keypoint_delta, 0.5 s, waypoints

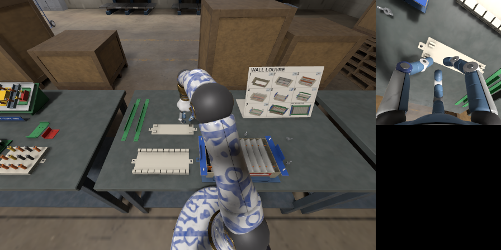R -9 575 550, 0 100 0, -100 0 7, 24, tips 0 -21 147, 17 10 146, -17 10 146. Base. Head 0 49. Camera 1546, 0 75 66, 100 0 0

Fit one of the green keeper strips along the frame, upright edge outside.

R492500503499501505499501499t500500500i500500500m501500501 B500500500
